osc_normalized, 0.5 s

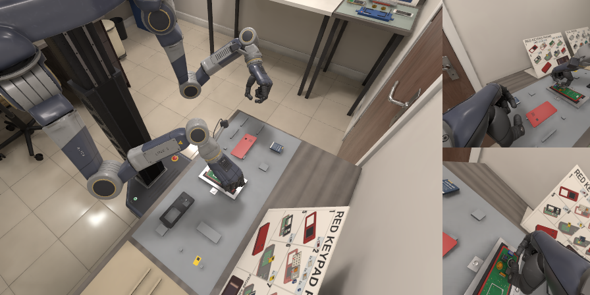R 502 7 37, 0 -6 -100, 100 2 0, 6, tips 17 32 106, 18 62 108, 7 43 74, -10 40 66, -22 39 59. L 411 296 138, 8 -52 -85, -96 19 -21, 6, tips 18 -32 106, 18 -62 108, 6 -43 74, -10 -40 66, -21 -39 59. Base. Camera 685 -276 736, -34 45 -82, 81 58 -2

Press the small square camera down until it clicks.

[-0.008, 0.106, -0.048, 0.073, -0.003, 0.000, 1.00, 0.000, 0.010, 0.001, 0.007, -0.041, 0.002, -0.006, 0.000, 0.005, 0.000, 0.000, 0.000, 0.000, 0.000, 0.000, 0.000, 0.000, 0.000, 0.000, 0.000, 0.000, 0.87, 0.000, 0.000, 0.000, 0.000, 0.000, 0.000, 0.000, 0.000, 0.000, 0.000, 0.000, 0.000, 0.000, 0.000, 0.000, 0.000, 0.000, 0.000]
